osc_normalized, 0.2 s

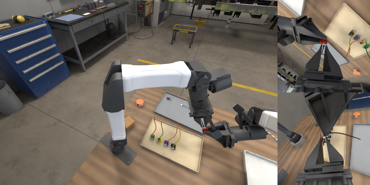R 284 -3 172, -51 79 -35, 85 52 -6, 14. L 285 16 195, 28 -27 -92, -49 79 -38, 11. Camera -95 50 649, 57 43 -70, 61 -80 0

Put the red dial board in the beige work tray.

[0.006, 0.003, -0.002, -0.002, -0.001, -0.006, 0.41, -0.005, -0.003, 0.001, -0.002, 0.003, -0.009, 0.98]
